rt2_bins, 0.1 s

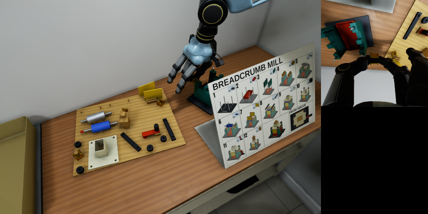R 705 -46 170, 17 6 -98, -6 100 5, 10, tips 0 -18 175, 30 95 176, 0 15 177, -30 95 176. Base. Camera 220 311 653, 62 -25 -74, -45 -89 -8

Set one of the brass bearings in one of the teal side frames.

0 126 118 126 129 125 139 255 128 128 128 128 128 128 128 128 128 128 128 128 128 128 128
